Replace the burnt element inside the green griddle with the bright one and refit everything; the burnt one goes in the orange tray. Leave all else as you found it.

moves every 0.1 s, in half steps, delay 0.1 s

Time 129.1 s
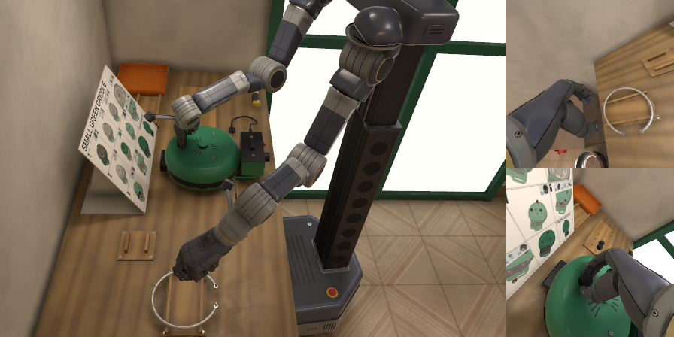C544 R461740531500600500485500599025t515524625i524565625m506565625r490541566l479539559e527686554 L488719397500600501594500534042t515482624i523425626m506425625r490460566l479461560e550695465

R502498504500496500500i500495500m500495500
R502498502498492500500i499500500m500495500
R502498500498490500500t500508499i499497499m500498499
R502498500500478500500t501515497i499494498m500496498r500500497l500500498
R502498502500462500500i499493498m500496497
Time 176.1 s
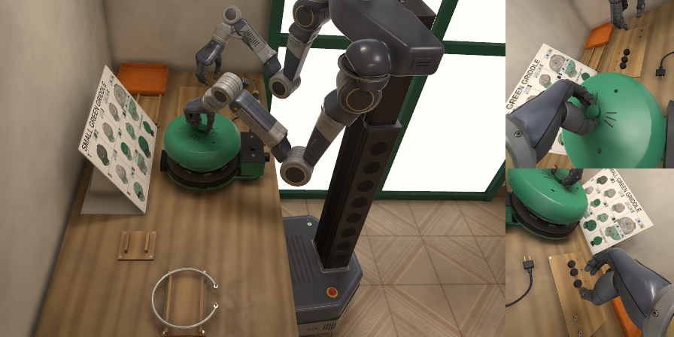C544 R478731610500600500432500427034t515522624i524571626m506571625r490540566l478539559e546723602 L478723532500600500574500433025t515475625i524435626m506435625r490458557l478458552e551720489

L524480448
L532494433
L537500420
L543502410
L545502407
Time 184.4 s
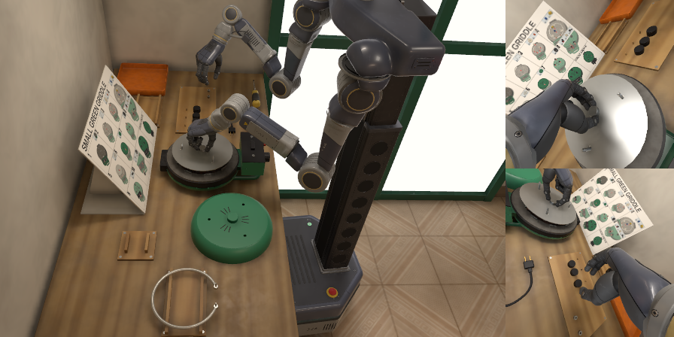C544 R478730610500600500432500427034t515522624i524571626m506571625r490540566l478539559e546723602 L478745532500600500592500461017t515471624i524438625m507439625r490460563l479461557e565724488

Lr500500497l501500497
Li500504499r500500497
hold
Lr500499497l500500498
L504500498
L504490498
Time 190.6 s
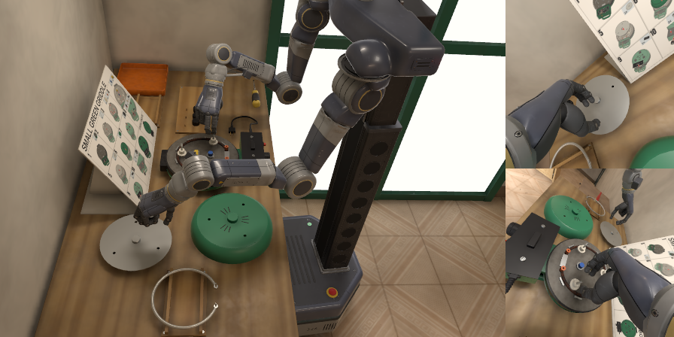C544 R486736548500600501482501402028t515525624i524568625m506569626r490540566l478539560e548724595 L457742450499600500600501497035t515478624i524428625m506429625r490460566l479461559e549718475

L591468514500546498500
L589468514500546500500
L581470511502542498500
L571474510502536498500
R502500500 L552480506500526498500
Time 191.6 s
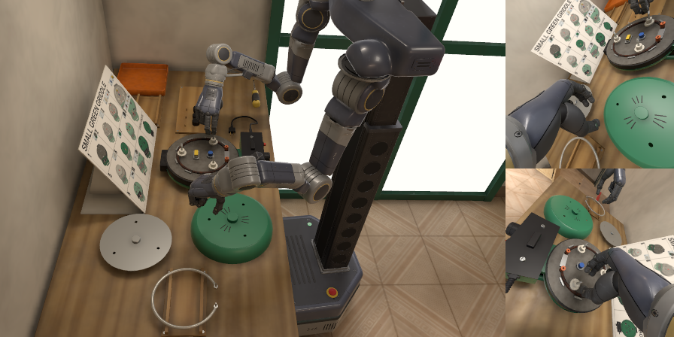C544 R486737548500600500482500402028t515525624i524568625m506569626r490540566l478539560e548724595 L489730455500600500582500443035t515478624i524428625m506429625r490460566l479461559e559721475

hold
hold
hold
R502500502
L502498502
hold
R502498502
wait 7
R502514500
R502530498
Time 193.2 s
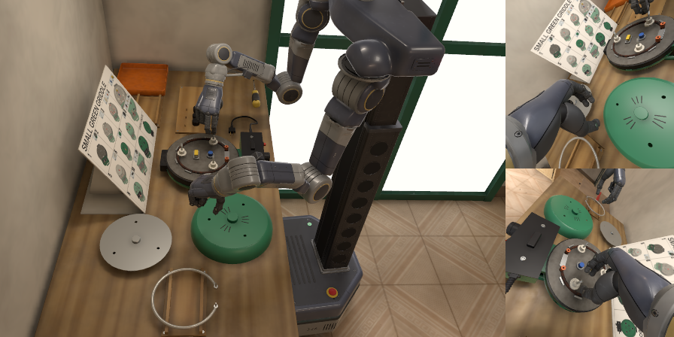C544 R485738548500600500482500402028t515525624i524568625m506569626r490540566l478539560e549724595 L489730455500600500583500444035t515478624i524428625m506429625r490460566l479461559e559721475

R502542498
R502546500
R502540502
R502528502
R502512502
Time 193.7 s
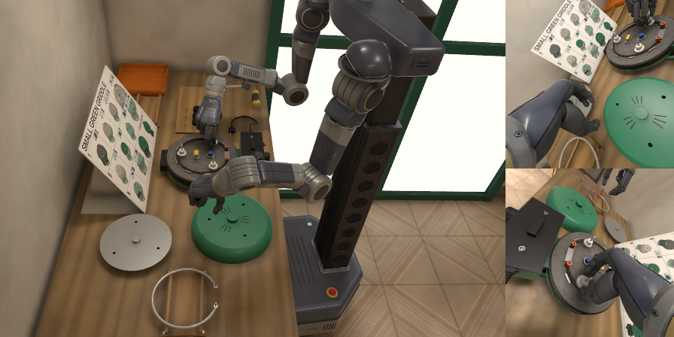C544 R486748548500600500482500402028t515525624i524568625m506569626r490540566l478539560e555725594 L489730455500600500583500444035t515478624i524428625m506429625r490460566l479461559e559721475

hold
R502500500
hold
Rt500504500i500497500m500495500
Ri500496500m500494500
Rt500504500i500496500m500494499
Rt500504500i500496500m500494499
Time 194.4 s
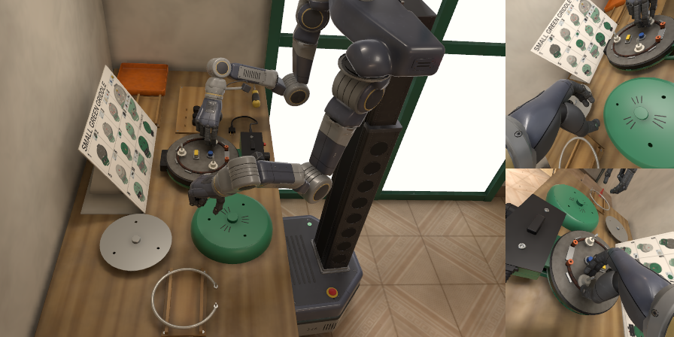C544 R486749547500600500482500402021t515529624i524565625m506564626r490540566l478539560e555725594 L489730455500600500583500444035t515478624i524428625m506429625r490460566l479461559e559721475

Ri500496500m500495500
Rt500503500i500496500m500496500
Rt500499500i500495500m500496500
Ri500495500m500499500
Ri500495500
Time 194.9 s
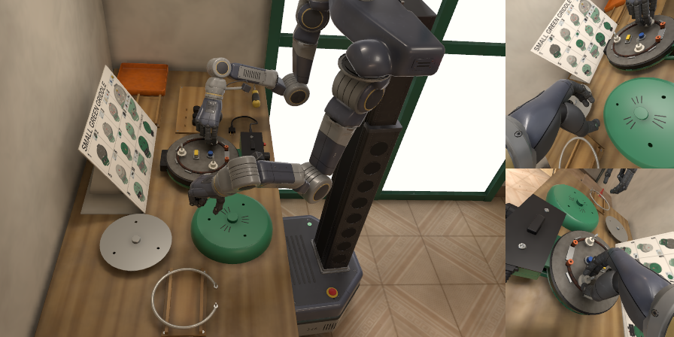C544 R486749547500600500482500402013t515530624i524559625m506558625r490540566l478539560e555725594 L489730455500600500583500444035t515478624i524428625m506429625r490460566l479461559e559721475

Rt500504499i500500499m500499499
Rt501510498i499498499m500496499r500500498l501500498
Rm500496499r500500497
R502496500t501507499r500500497l501500497
R502482500t500507498i499496498m499496498r500500497
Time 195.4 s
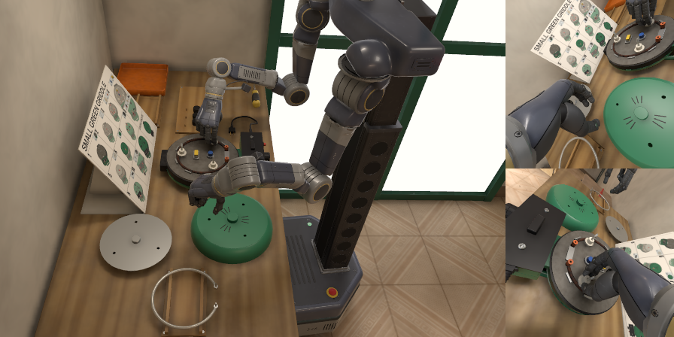C544 R486749547500600500482500402010t515532624i524558625m507557625r490540565l479539558e555725594 L489730455500600500583500444035t515478624i524428625m506429625r490460566l479461559e559721475

R502466500t500508497i499495498m499495497r500500497l500500498
R502450502500502500500r500500497l500500498
R502438502500504500500t501510497i499495498m500495498r500500497l500500498
R502436502500510500500t501510498i499495499r500500497l501501498
R499440506500518500500
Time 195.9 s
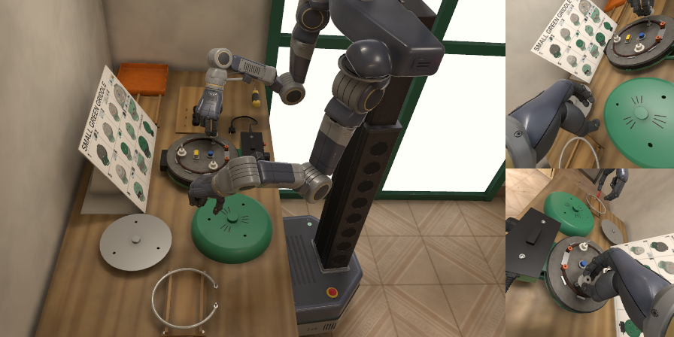C544 R486739548500600500480500402010t515532624i523558625m506556625r490540560l479539555e550724595 L489730455500600500583500444035t515478624i524428625m506429625r490460566l479461559e559721475

R496458518500522500500r500501498l500501498 L502498502
R492478533500524500500
R486494553500526500500
R482504570500530500500r500501499l500501499
R476510586500536500500
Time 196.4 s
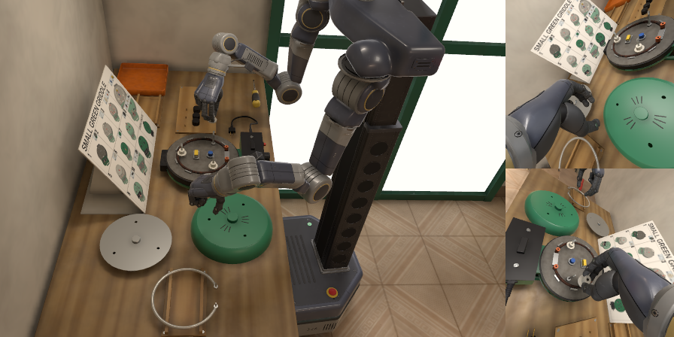C544 R483729557500600500457500410010t515533624i523558626m506556625r490541557l479541552e550724595 L489730455500600500583500444035t515478624i524428625m506429625r490460566l479461559e559721475

R473514594500540500500
R473520596500542500500r499501499
R475530594500544500500
R475538592502544502500
R476544588502542500500t501511497i499493498m500494498r500501499
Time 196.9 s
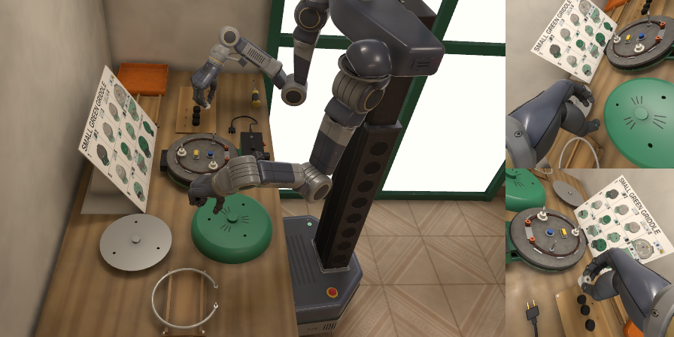C544 R475736582500600499425500434010t515533624i523558626m506556625r490542556l478542551e557725593 L489730455500600500583500444035t515478624i524428625m506429625r490460566l479461559e559721475

R476546588502542500500t501513496i499493497m500493497
R476548588502542500500t501514496
R476548586500542500500
R476546584500542502500
R479540578502538502500
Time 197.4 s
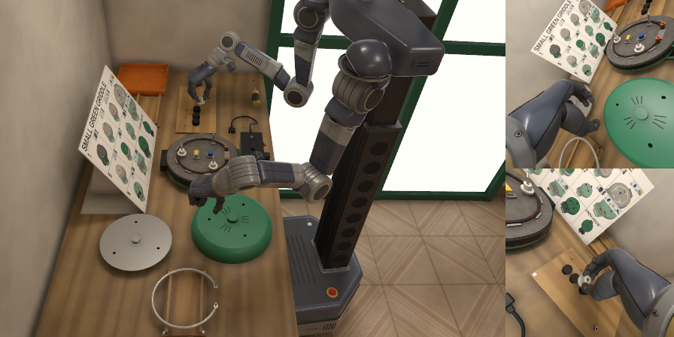C544 R469748604501600500406501465009t515533624i524557625m507556625r490543556l478542551e558725592 L489730455500600500583500444035t515478624i524428625m506429625r490460566l479461559e559721475

R482534566502532500500 L502500500
R487530547502524500500
R490528531502516502500
R496528516t501511496i499494498m499494497
R502530504t501509498i499495499m499495498
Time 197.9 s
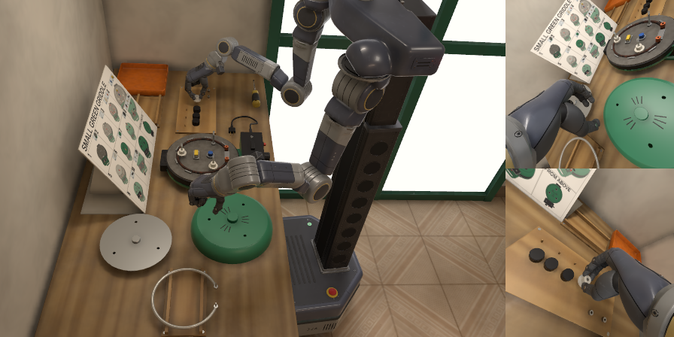C544 R464759621500600500400500492009t515533624i524557625m507556625r490543556l478542551e557725593 L489730455500600500583500444035t515478624i524428625m506429625r490460566l479461559e559721475

R502526498500500500500
R502520498
R502510500t501510497
R502502500
hold
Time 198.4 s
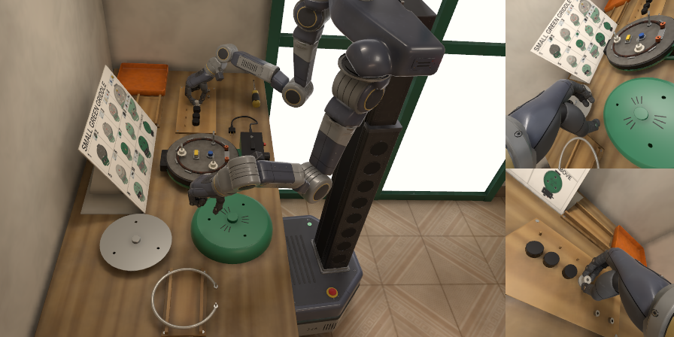C544 R464764621500600500400500492009t515532625i524557626m506556625r490543556l478542551e558725592 L489730455500600500583500444035t515478624i524428625m506429625r490460566l479461559e559721475

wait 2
Rt500505499i500498499m500498499
Rt500501500i500500501m500499500
Rt500499500i500502500m500502500
Rt500497500i500503500m500503500
Rt500496500i500504500m500504500
Rt500493500i500510500m500511500r500499502l500499502
Rt500496500i500511500r500498506l500498504
R502496500i500506500m500509500r500499505l500499503
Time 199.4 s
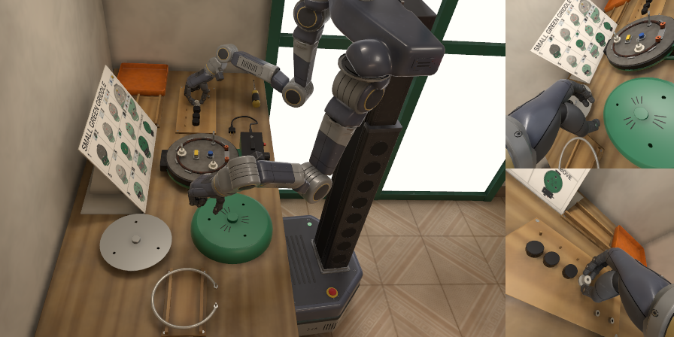C544 R464764621500600500400500492020t515527625i524563626m506561625r490542556l478541552e558725592 L489730455500600500583500444035t515478624i524428625m506429625r490460566l479461559e559721475

R502482498m501503500r500499503l501498503
R502464496500498500500i500499500m501500500r500500502l501498503
R506454481500492500500r500500502
R510452463500486500500m500499500r500500502
R515452441500480500500r500500502l500500501
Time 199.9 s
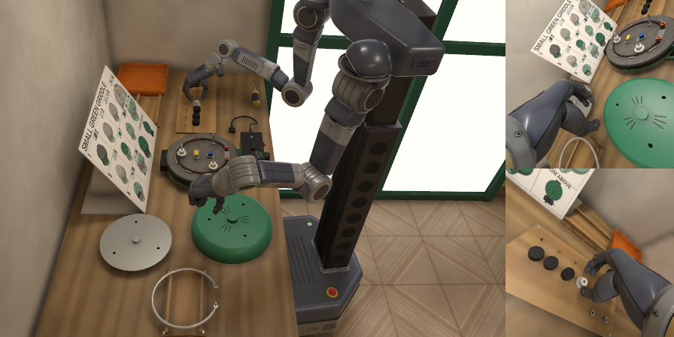C544 R464758619500600500401500490029t515525625i524568626m507569625r490541562l479538557e557725593 L489730456500600500583500444035t515478624i524428625m506429625r490460566l479461559e559721475

R519454424500472500500r500500502
R522452412500466500500r500500502l500501501
R525448406498464500500r500500502
R525448402498464500500l500501501
R523448402500464500500
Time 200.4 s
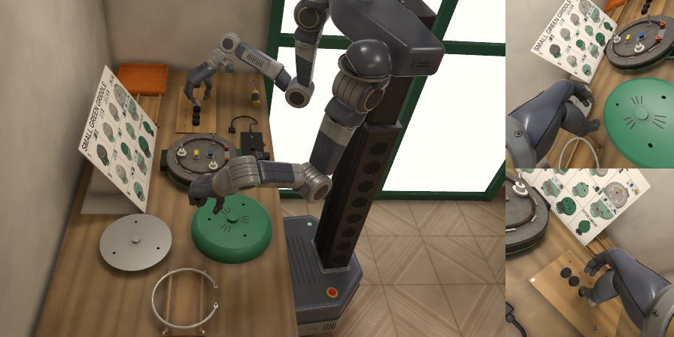C544 R470743595500600500408500460029t515525625i524568626m507568625r490540566l478539559e560725592 L489730455500600500583500444035t515478624i524428625m506429625r490460566l479461559e559721475

R523452402500462500500
R526460400498462498500
R526474396498464500500
R526488392498464500500
R527496390498462500500e477498511
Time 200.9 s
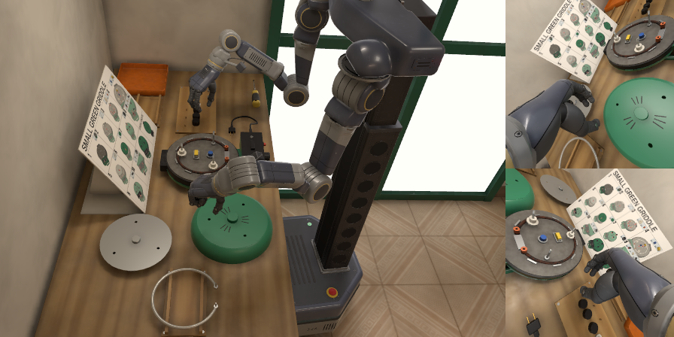C544 R476733569500600501426500433029t515525625i524568626m507568625r490540566l478539559e556725594 L489730455500600500583500444035t515478624i524428625m506429625r490460566l479461559e559721475

R529500391500462500500
R528500393500464500500
R526500392498464500500
R526498396498466500500
R525498402498468500500
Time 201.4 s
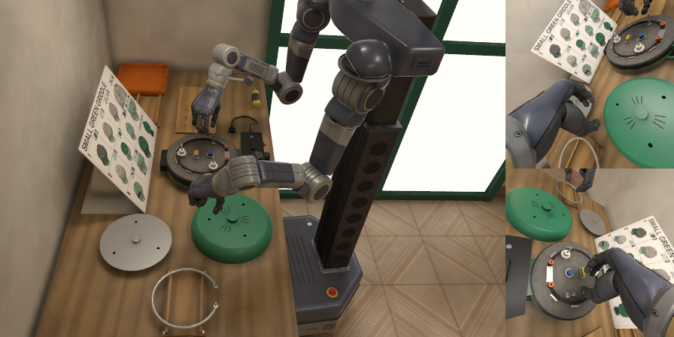C544 R484733535500600501457501410029t515525625i524568626m507568625r490540566l478539559e544723595 L489730455500600500583500444035t515478624i524428625m506429625r490460566l479461559e559721475

R521502420498474500500
R515504441498480500500
R510514465498488502500
R506524485498494502500 L502498502
R502518496
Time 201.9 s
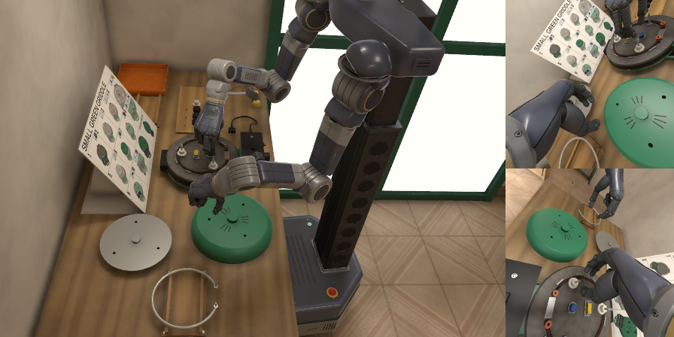C544 R488734518500600501476501403029t515525625i524568626m507568625r490540566l478539559e537722592 L489731455500600500583500444035t515478624i524428625m506429625r490460566l479461559e559721475

hold
hold
hold
hold
R502512502
R502528502
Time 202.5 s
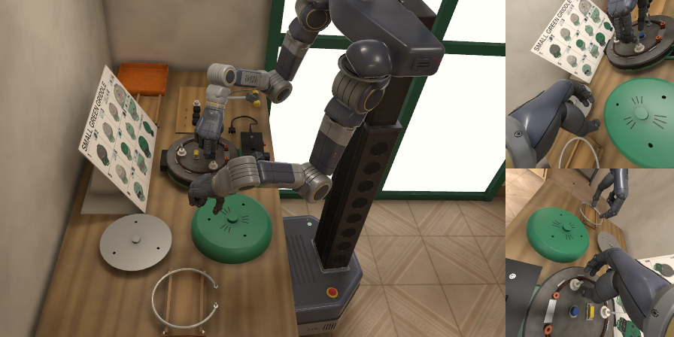C544 R488737518500600500477500403029t515525625i524568626m507568625r490540566l478539559e538722592 L489730455500600500583500444035t515478624i524428625m506429625r490460566l479461559e559721475

R502542502
R502548502
R502540502
R502526502
R502512502500500500500
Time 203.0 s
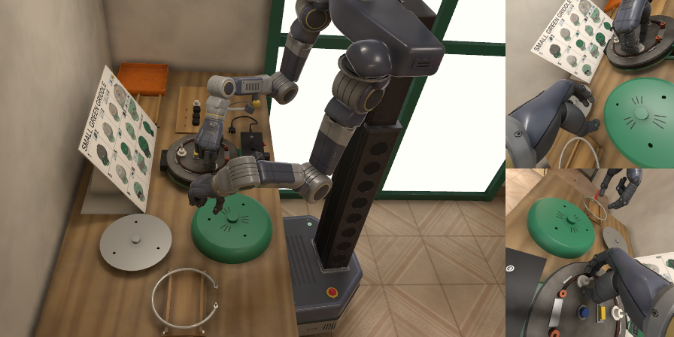C544 R488748518500600500477500403029t515525625i524568626m507568625r490540566l478539559e544723593 L489730455500600500583500444035t515478624i524428625m506429625r490460566l479461559e559721475

R502504502
hold
hold
Rt500505500i500495500m500496500
R502498500500498500500t500506500i500494500m500495500
Rt500506500i500494500m500495500
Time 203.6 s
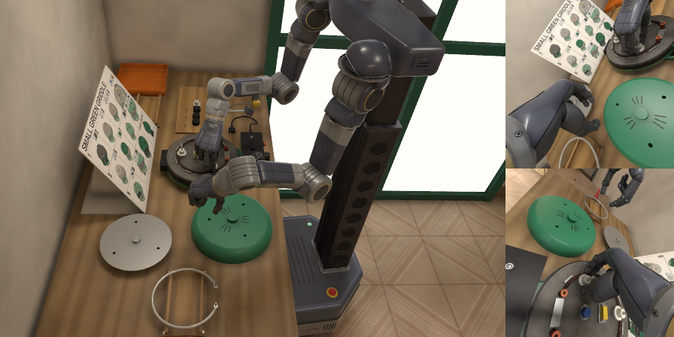C544 R488749518500600500477500403021t515529625i524564626m507565625r490540566l478539559e544723593 L489730455500600500583500444035t515478624i524428625m506429625r490460566l479461559e559721475

R502498502500500500500t500505500i500494500m500495500
Rt500505500i500494500m500495500
Rt500506500i500493500m500495500
R502500500t500501499i500498499m500495500
Rt500504498i499496498m500499499
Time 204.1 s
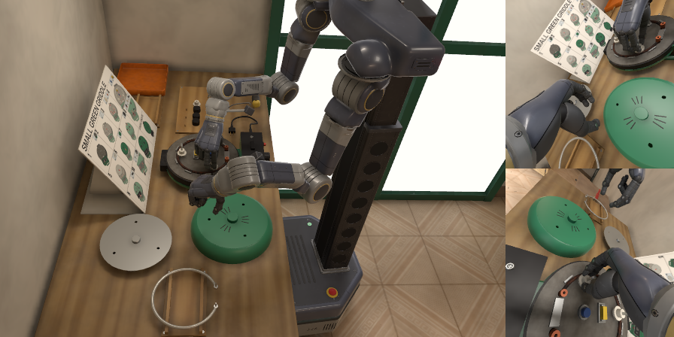C544 R488749518500600500477500403011t515533625i524558627m507559626r490540566l478539559e544723593 L489730455500600500583500444035t515478624i524428625m506429625r490460566l479461559e559721475

Rt501511497i499494498m500497498r500500498l501500499
Rt502514496i499494498m499497498r500500497l501500497
Rm499496498
R502496502r500500497l501500497
R500482500i498494498r500500497
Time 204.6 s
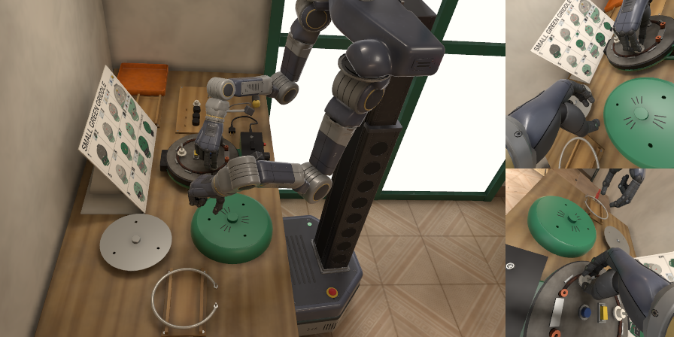C544 R488749518500600500477500403009t515534624i525558626m506558625r490540563l479539556e544723593 L489730455500600500583500444035t515478624i524428625m506429625r490460566l479461559e559721475

R500464500r500500497l500500498
R502446500500502500500i498493498r500500497l500500498
R502434500500504500500t502514496i498492497m500495498l500500498
R500432502500508500500t502515495i498491497r500501497l500501498
R499440508500512500500
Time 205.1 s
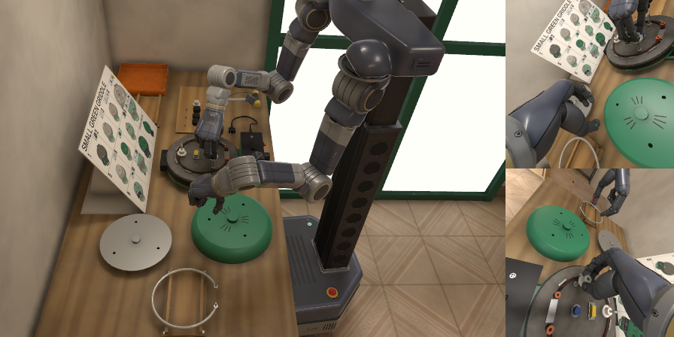C544 R488735518500600500474501404008t515535624i524558626m506558625r490540559l479540553e537722592 L489730455500600500583500444035t515478624i524428625m506429625r490460566l479461559e559721475

R497458524500516500500t502515495m500494498l500501499
R493478543500518500500r499501499l500501499
R488494567500520500500r499501499
R482502589500524500500
R480506602500528500500t502512496m500495497r500501499l500501499
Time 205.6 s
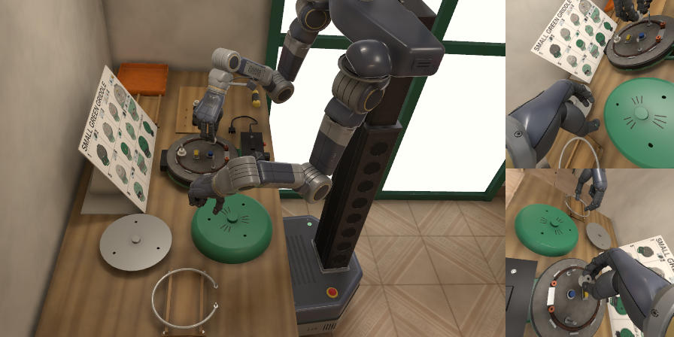C544 R485729530500600500458500409008t515535624i524558626m506558625r490542557l478541551e540722593 L489730455500600500583500444035t515478624i524428625m506429625r490460566l479461559e559721475

R477506610500532500500t501511497i498492497m500496498
R477506612500532500500r500501499
R477506612500532500500t502513496m500495498
R477506612502532500500t502515495i499492497
R477508612502532500500t503516495i499491497m500494498
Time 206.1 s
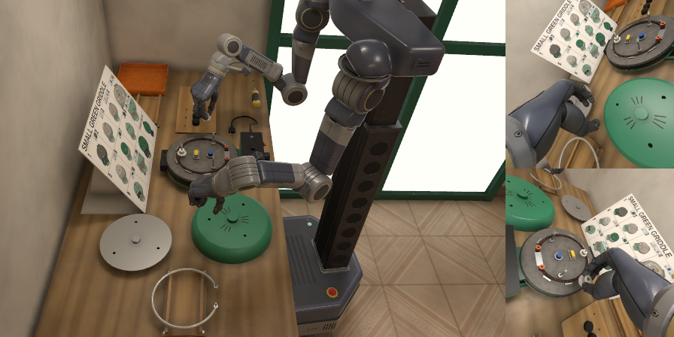C544 R478731563500600500431500428009t514534624i524557626m506558625r490543556l478542551e555725594 L489730455500600500583500444035t515478624i524428625m506429625r490460566l479461559e559721475

R477518610502532500500i498491497
R478528608502532500500t502511497i498493498m500496498
R478536606500532500500t502510497
R480542604500532500500t502511497
R480546602502532500500t502513496i498492497m500495498
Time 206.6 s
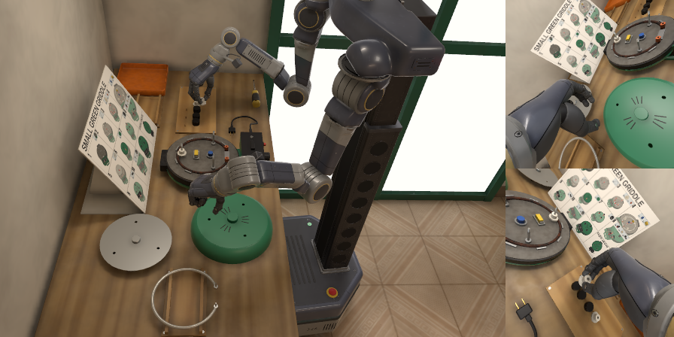C544 R472738591500600499413500450009t514535624i524558626m506558625r490543556l478542551e557725593 L489730455500600500583500444035t515478624i524428625m506429625r490460566l479461559e559721475

R480546602502532500500t502514496i498491497m500494498
R478544602502532500500t502515495
R478544602502532502500
R481540594500530502500t503515495m499494497
R484536583500526500500
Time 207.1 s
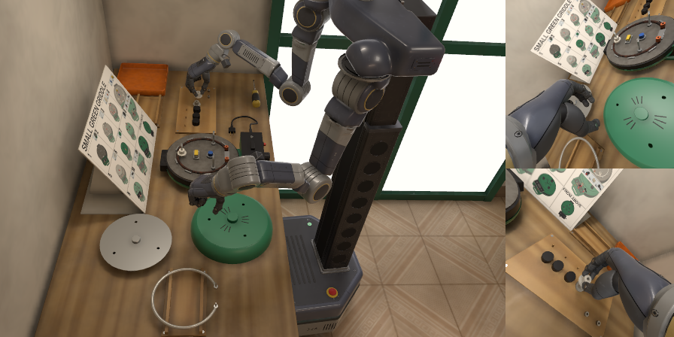C544 R466751619500600500402500479008t514535624i525557626m507558625r490543556l478542551e555725594 L489730455500600500583500444035t515478624i524428625m506429625r490460566l479461559e559721475

R489530561502520500500
R493526540502514500500
R496528520t502512496m500495498
R499532506
R502528498
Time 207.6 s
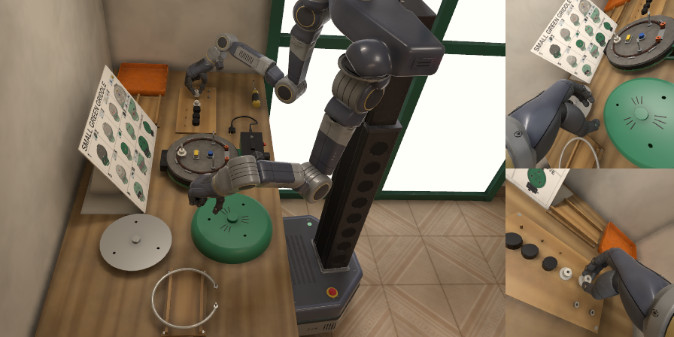C544 R463760632501600500400501492008t515535624i525557626m506558625r490543556l478542551e552725596 L489730456500600500583500444035t515478624i524428625m506429625r490460566l479461559e559721475

R502520498t502513496
hold
R502502500
hold
hold
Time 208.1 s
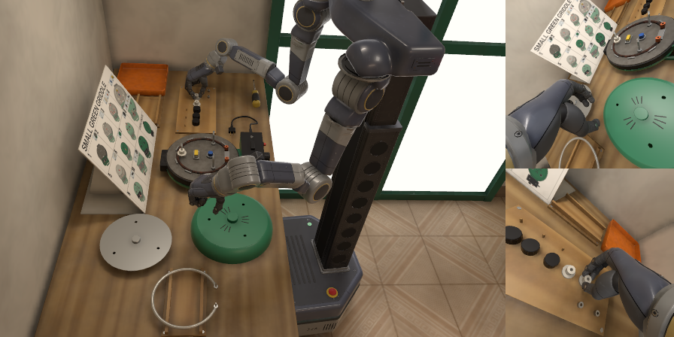C544 R463764632500600500400500492008t514535624i524557626m506558625r490543556l478542551e552725596 L489730455500600500583500444035t515478624i524428625m506429625r490460566l479461559e559721475

Rt503515495i497491496
hold
hold
Rt501508498i499495499m500497499
Rt500499500i501500500m500499500
Rt500498500i501501500m500502500
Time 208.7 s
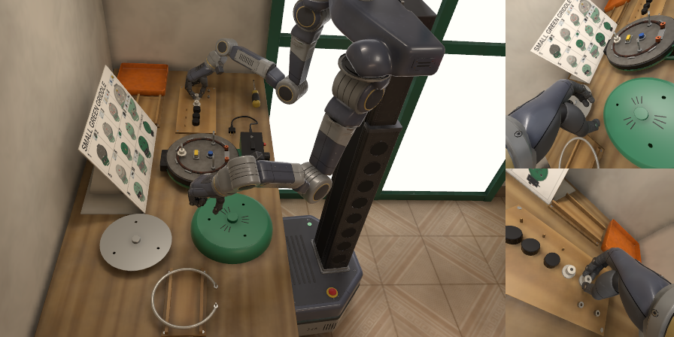C544 R463764632500600500400500492010t514533625i524558626m506558625r490543556l478542551e552725596 L489730455500600500583500444035t515478624i524428625m506429625r490460566l479461559e559721475

Rt500498500i500503500m500503500
Rt500497500i500504500m500504500
Rt500493500i500511500m500508500r500499502l500499501
Rt501494500i500512500r500497503l501497503
R502496500i500508500r500498506l500499504
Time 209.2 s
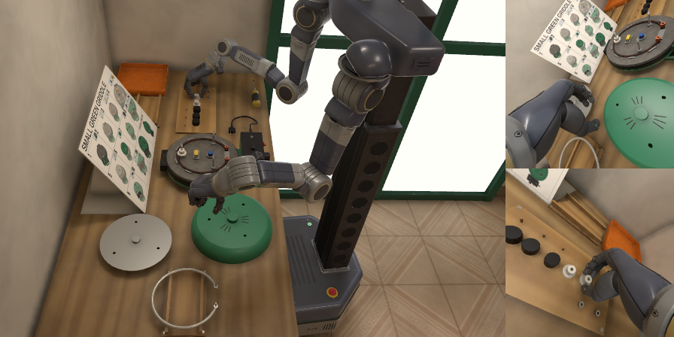C544 R463764632501600500400501492026t514527625i524568626m506566625r490541558l478541552e552725596 L489730455500600500583500444035t515478624i524428625m506429625r490460566l479461559e559721475

R502480498i500501500m501502500r500499504l500499503
R501464494r500500503l501499506
R501456478500498502500r500500502
R501454460500494500500r500500502
R499456436500490500500r500500502
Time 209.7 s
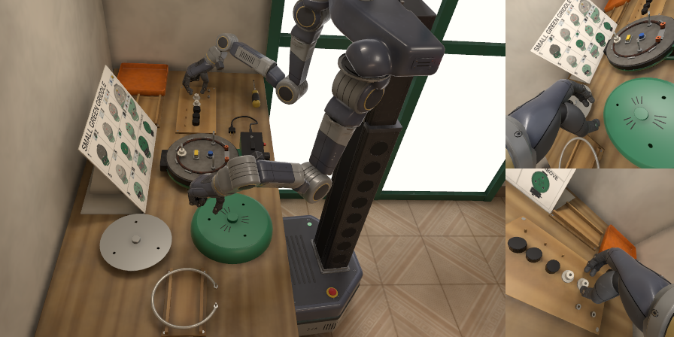C544 R463757628500600500400500491028t515525625i524569625m507568625r490540563l479539559e552725596 L489730456500600500583500444035t515478624i524428625m506429625r490460566l479461559e559721475

R500458415500488500500r500500502
R501458400500486500500r500500502
R500456391500484500500
R499454389498484500500r500500501
R499452389498484500500
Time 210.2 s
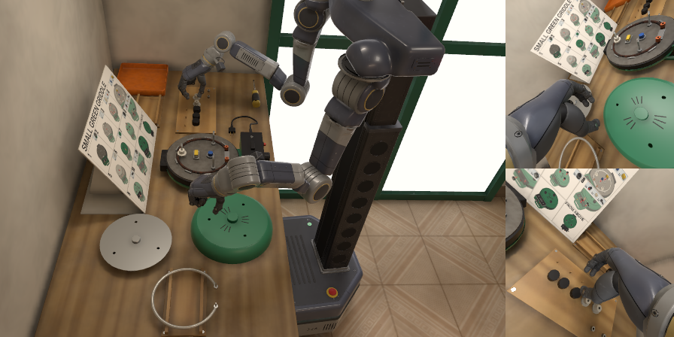C544 R463745602500600500402500478028t515525625i524569625m507568625r490540565l479539559e555725594 L489730455500600500583500444035t515478624i524428625m506429625r490460566l479461559e559721475

R499454389500484500500
R499456387500484500500e470496513
R499464385498484500500
R499476385498484500500
R500488381500484500500
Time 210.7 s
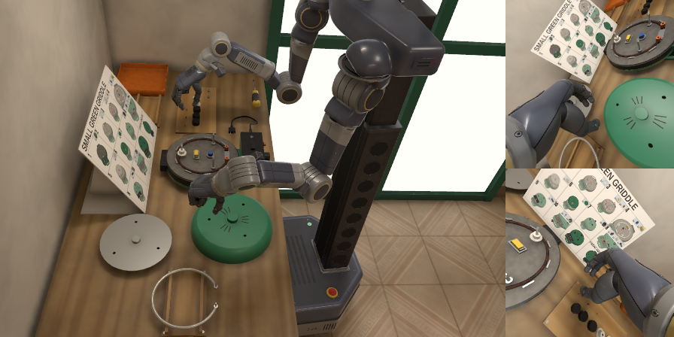C544 R462733570500600500407500463028t515525625i524569625m507568625r490540566l479539559e549724596 L489730455500600500583500444035t515478624i524428625m506429625r490460566l479461559e559721475

R500494381500484500500
R501498385498484500500
R500500393498486500500
R500500413498488502500
R501504436498492502500
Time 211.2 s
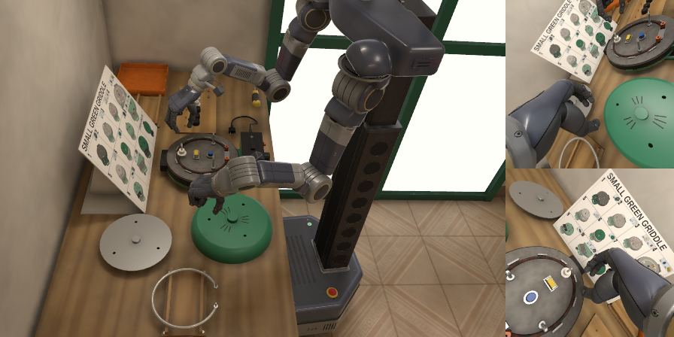C544 R461732537500600500414500449028t515525625i524569625m507568625r490540566l479539559e535721592 L489731455500600500583500444035t515478624i524428625m506429625r490460566l479461559e559721475

R502516462500494500500
R500522484
R500516496
R502506500
hold
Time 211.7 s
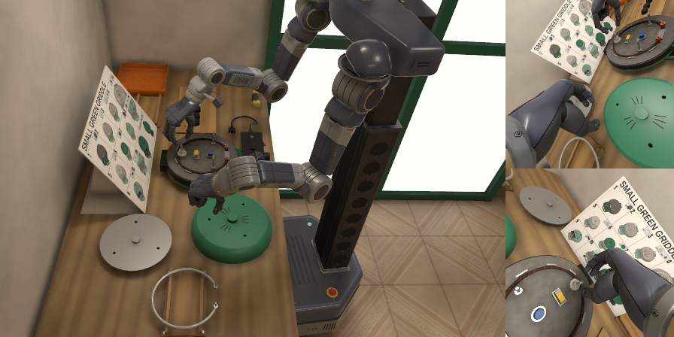C544 R461737531500600500415501447028t515525625i524569625m507568625r490540566l479539559e534721591 L489730455500600500583500444035t515478624i524428625m506429625r490460566l479461559e559721475

hold
hold
R502512502
R504528502
R504542502
R502548502
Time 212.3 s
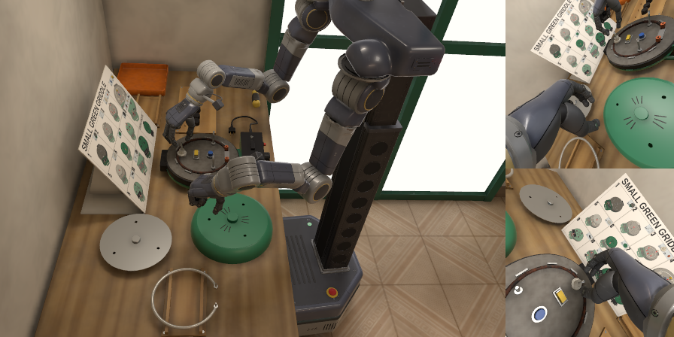C544 R461740531500600500415500447028t515525625i524569625m507568625r490540566l479539559e536721591 L489730455500600500583500444035t515478624i524428625m506429625r490460566l479461559e559721475

R502540500
R502528500498500502500
R502512502
R502502502
hold
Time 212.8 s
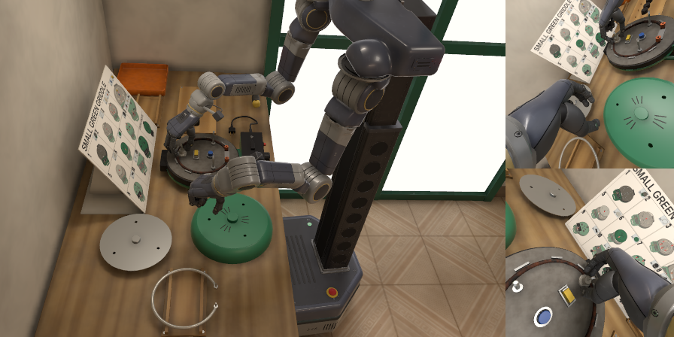C544 R461749531500600499415500447028t515525625i524569625m507568625r490540566l479539559e540723592 L489730455500600500583500444035t515478624i524428625m506429625r490460566l479461559e559721475

hold
Rt500506500i500494500m500495500
hold
Rt500506500i500494500m500495500
Rt500505500i499494500m500495500
Rt500505500i500494500m500495500
Rt500501500i500494500m500495500
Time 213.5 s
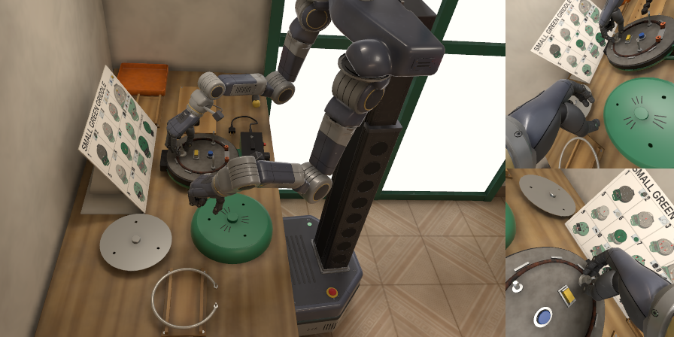C544 R461749531500600499415500447014t515532625i524560626m507561625r490540566l479539559e540723592 L489730455500600500583500444035t515478624i524428625m506429625r490460566l479461559e559721475

Ri500494500m499500500
Rt500507498i499497499m499498499
Rt501514496i499497498m499496498r500500497l500501498
Rt502514496i499497498l501500497
Rt502510497r500500497l501500497
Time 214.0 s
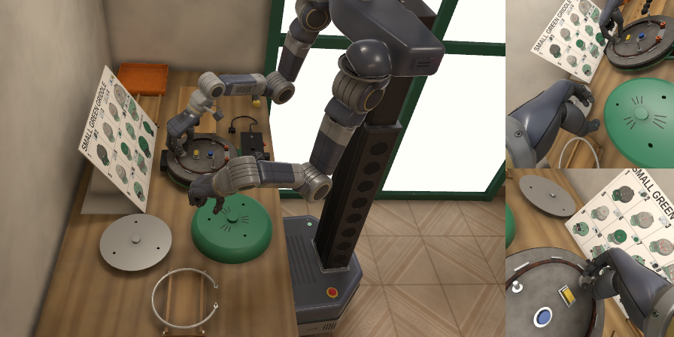C544 R461749531500600499415500447010t514533625i524557626m506559625r490540565l479539559e540723592 L489730455500600500583500444035t515478624i524428625m506429625r490460566l479461559e559721475

R500496502t502511497i499495498r500500497l501500498
R500482502r500500497l500500498
R500462500r500500497l500500498
R502446500t501513496i498494498m500496498r500500497l500500498
R502434502t502514496m500495498l500501498
